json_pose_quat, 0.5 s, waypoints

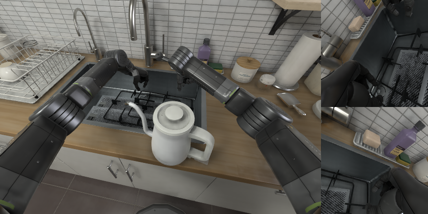R 648 -104 202, 0 3 -100, 85 -52 -2, 16, tips 15 25 124, 16 67 125, 6 43 74, -10 40 66, -21 39 59. L 690 103 162, 1 4 -100, -69 72 2, 11, tips 15 -27 124, 15 -64 125, 6 -43 73, -10 -40 65, -21 -39 59. Base. Head 0 45. Camera 99 1 654, 67 0 -74, 0 -100 0
{"right": {"position": [0.648, -0.104, 0.202], "rotation": [0.014, -0.872, -0.490, -0.009], "gripper": 0.016, "thumb": [0.015, 0.025, 0.124], "index": [0.016, 0.067, 0.125], "middle": [0.006, 0.043, 0.074], "ring": [-0.010, 0.040, 0.066], "little": [-0.021, 0.039, 0.059]}, "left": {"position": [0.690, 0.103, 0.162], "rotation": [0.010, -0.371, 0.928, 0.016], "gripper": 0.011, "thumb": [0.015, -0.027, 0.124], "index": [0.015, -0.064, 0.125], "middle": [0.006, -0.043, 0.073], "ring": [-0.010, -0.040, 0.065], "little": [-0.021, -0.039, 0.059]}, "base": [0.000, 0.000, 0.000], "head": [0.003, 0.785]}

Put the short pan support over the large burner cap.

{"right": {"position": [0.649, -0.104, 0.187], "rotation": [0.014, -0.872, -0.489, -0.015], "gripper": 0.014, "thumb": [0.015, 0.026, 0.124], "index": [0.015, 0.068, 0.125], "middle": [0.006, 0.044, 0.074]}, "left": {"position": [0.690, 0.103, 0.147], "rotation": [0.013, -0.373, 0.928, 0.016], "gripper": 0.014, "thumb": [0.015, -0.026, 0.125], "index": [0.015, -0.067, 0.125], "middle": [0.006, -0.043, 0.075], "ring": [-0.010, -0.040, 0.067], "little": [-0.021, -0.039, 0.060]}}
